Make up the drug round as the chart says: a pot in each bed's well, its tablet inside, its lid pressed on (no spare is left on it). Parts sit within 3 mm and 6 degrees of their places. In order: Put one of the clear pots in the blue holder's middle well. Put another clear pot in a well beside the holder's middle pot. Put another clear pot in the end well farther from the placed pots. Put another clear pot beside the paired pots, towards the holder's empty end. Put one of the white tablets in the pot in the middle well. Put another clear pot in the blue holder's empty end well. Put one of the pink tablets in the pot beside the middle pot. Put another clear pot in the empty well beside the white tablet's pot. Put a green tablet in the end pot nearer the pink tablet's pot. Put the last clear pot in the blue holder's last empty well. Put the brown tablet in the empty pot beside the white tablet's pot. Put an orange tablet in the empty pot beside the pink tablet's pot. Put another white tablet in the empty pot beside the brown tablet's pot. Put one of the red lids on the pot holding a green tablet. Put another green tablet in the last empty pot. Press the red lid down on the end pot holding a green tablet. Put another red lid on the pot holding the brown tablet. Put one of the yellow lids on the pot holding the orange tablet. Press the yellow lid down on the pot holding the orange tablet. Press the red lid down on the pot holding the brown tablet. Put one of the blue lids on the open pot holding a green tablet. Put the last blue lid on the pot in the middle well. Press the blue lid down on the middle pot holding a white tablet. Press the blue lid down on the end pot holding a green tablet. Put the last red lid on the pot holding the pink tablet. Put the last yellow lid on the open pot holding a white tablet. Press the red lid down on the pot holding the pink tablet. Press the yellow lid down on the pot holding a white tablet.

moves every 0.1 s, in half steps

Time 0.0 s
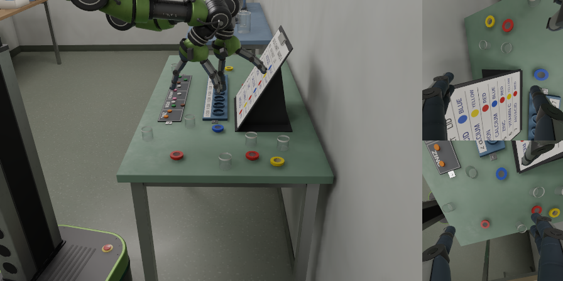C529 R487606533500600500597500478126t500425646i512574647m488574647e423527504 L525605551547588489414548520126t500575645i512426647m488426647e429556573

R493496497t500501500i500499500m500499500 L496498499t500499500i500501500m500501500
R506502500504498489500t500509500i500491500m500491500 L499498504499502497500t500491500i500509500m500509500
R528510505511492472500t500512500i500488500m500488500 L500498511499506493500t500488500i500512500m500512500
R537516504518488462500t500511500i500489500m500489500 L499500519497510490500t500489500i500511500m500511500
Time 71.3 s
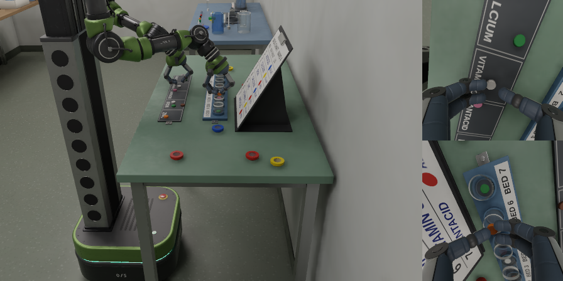C529 R505642604506600499403506524005t500488629i512510631m488511631e411580566 L461652662506600502598493517017t500517629i512483630m488483630e373566703

hold
hold
hold
hold
R497506501 L498510499499498502500
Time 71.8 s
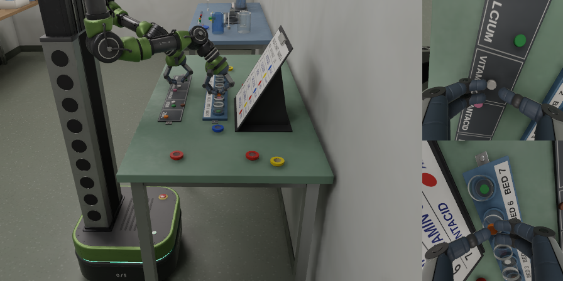C529 R505642604506600499403506524005t500488629i512510631m488511631e411580565 L461652662506600502598493517017t500517629i512483630m488483630e373567703

R496510500 L497522498
R494510498 L497522498
R497504498 L498516499
hold
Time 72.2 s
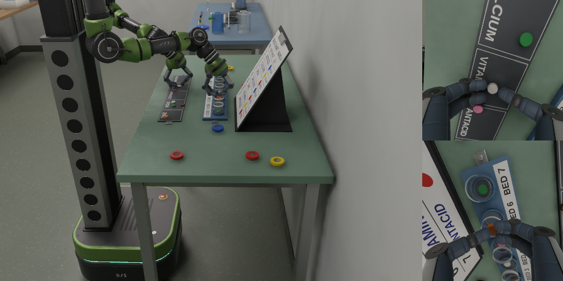C529 R505644604506600499403506525005t500488629i512510631m488511631e411581565 L460655662506600501598494518017t500517629i512483630m488483630e374567702

hold
hold
R498500499i500497499m500497499 Lt500496500i500504500m500504500
Rt500502499i500499500m500499500 L500500500t500495500i500505500
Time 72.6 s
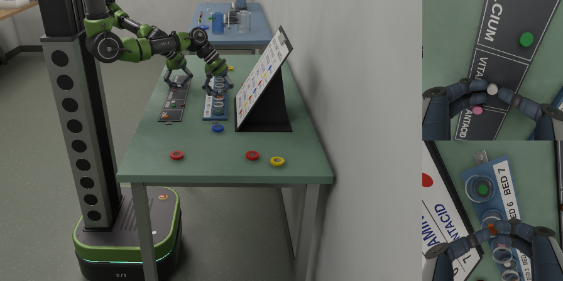C529 R505644604506600499403506525005t500489629i512510631m488511631e411581565 L460656662506600501598494518014t500516629i512485630m488485630e374567702

R498502499t500499500i500501500m500501500 Lt500495500m500505500
R499498497t500497500i500502499m500502499 Lt500495500i500505500m500505500
R502482478499510502500t500496500i500504499m500504499 L498500499t500495500i500505500m500505500
R508464455499520502500t500495500i500506500m500505500 Lt500499500i500500501m500499500
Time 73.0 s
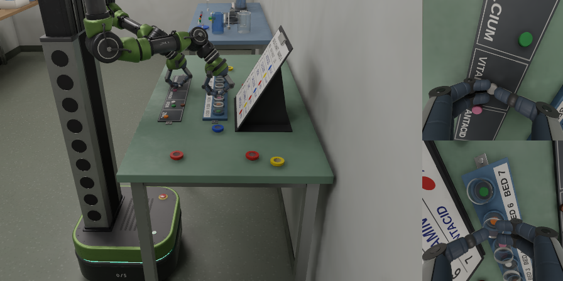C529 R505642602506600498404506527011t500485629i512513630m488513630e411580565 L461656662506600501598494518005t500511630i512489631m488489631e374567702

R512462427501530503500 Lt500499499i500501499m500501499
R516472405502536501500 Lt500497498i500502498m500502498
R517484389501540503500t500499500 Lt500497497m500503498
R519490382499540502500m500501500 L498498499t500495497i500504498m500504498
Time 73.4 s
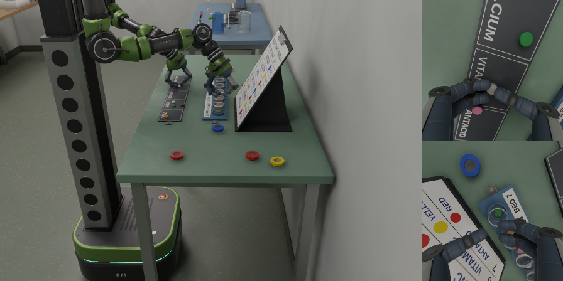C529 R508638586504600498412504548017t500483629i512517631m488516631e410581565 L461656662506600501598494518005t500511629i512489631m488488630e374567702

R522494378499536502500 L498484499
R522496378499532502500 L503464499
R523498379499528502500 L519440503498500499500
R523498379500526500500 L541424507498498499500
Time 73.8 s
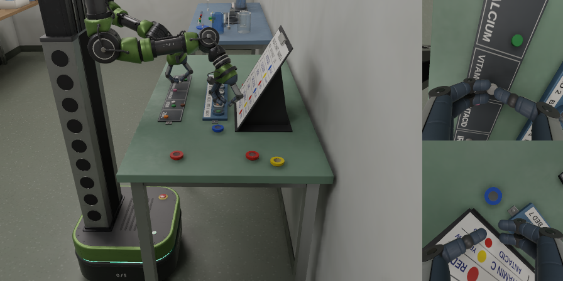C529 R512637564502600498423503564017t500483629i512517631m488517631e412580565 L462649662506600501598494518005t500511629i512489631m488488630e372567701

R524500378500520500500 L575428513500496500500
R526500379500516500500 L603444517500496500500
R528500380499510502500 L623466520500496500500
R530500379 L631484523501496498500
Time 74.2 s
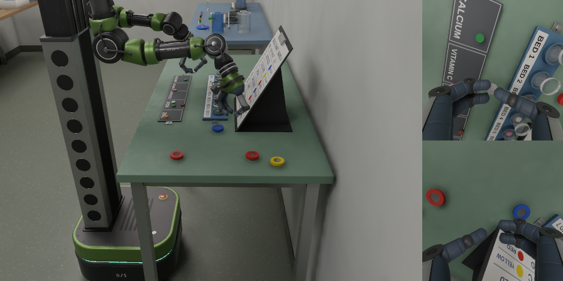C529 R517637542501600499430502571017t500483629i512517631m488517631e417580564 L481640665506600500598494520005t500511629i512489631m488488630e376572687

R532500380501500503500 L632494524501494498500
R536498382 L628500523
R539498387500494500500 L610504521501496498500
R543500392500492500500 L586508518
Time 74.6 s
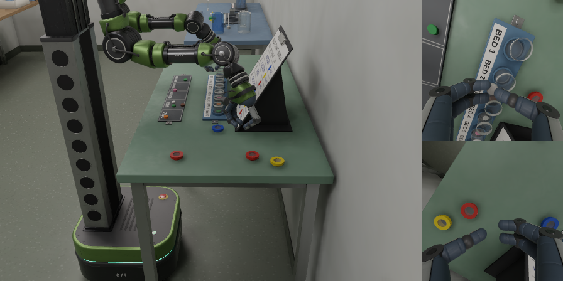C529 R524638522500600500428500570017t500483629i512517631m488517631e427579560 L503640669506600501597494523005t500511629i512489631m488488630e395579678

R547504413500492500500 L550512511501498498500
R545506438500492500500 L521512504
R530510469 L502510501
R513510487
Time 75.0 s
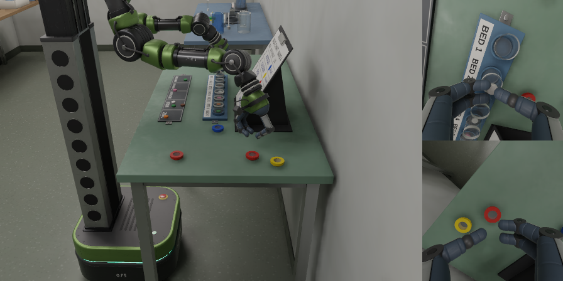C529 R531639511499600500425499567017t500483629i512517631m488517631e438576554 L508642670506600501597494524005t500511629i512489631m488488630e401580677

R501508498
hold
hold
hold
Rt500497503i500502502m500502502
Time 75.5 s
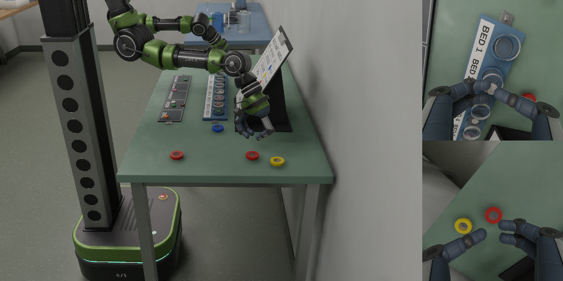C529 R531640511500600500425500567017t500483629i512517631m488517631e438575554 L507642670506600501597493524005t500511629i512489631m488488630e401580677

Rt500485512i500514511m500514511
Rt500464518i500535517m500535517
Rt500452514i500544514m500544514
Rt500459504i500538505m500539505
